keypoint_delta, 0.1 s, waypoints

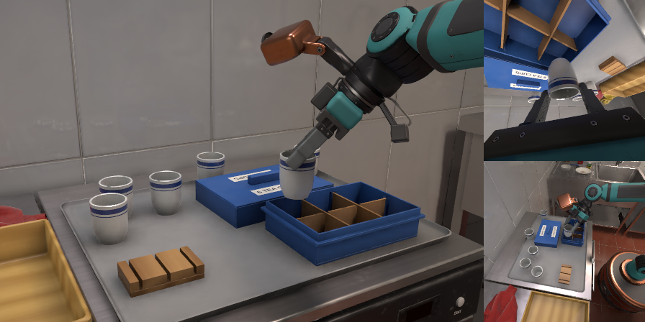R 93 220 729, -61 77 17, -27 0 -96, 56. Camera 1211, 0 30 95, 100 -2 0

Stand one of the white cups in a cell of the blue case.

R503508501499501494501501504
